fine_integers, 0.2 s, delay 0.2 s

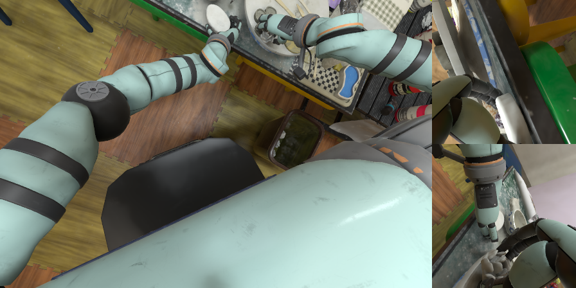R 451 -361 102, 17 -24 -95, 81 59 -1, 34, tips 13 15 105, 18 63 106, 3 61 106. L 552 -274 16, 83 -4 -55, 5 100 0, 65, tips 13 -2 104, 17 -79 106, 4 -79 105. Camera 287 -28 596, -12 -17 -98, -35 -91 21
45057,-36110,10190,13046,25547,-2073,3387,1298,1549,10465,1808,6291,10553,310,6101,10556,55191,-27377,1605,542,21516,-277,6476,1306,-158,10444,1738,-7897,10594,351,-7891,10527

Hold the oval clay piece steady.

52739,-31268,10395,13158,26339,-1419,1887,1326,2647,10282,1754,5572,10458,334,5755,10401,55210,-27354,1562,539,21520,-270,4341,1307,-1231,10435,1741,-7403,10598,336,-7460,10444
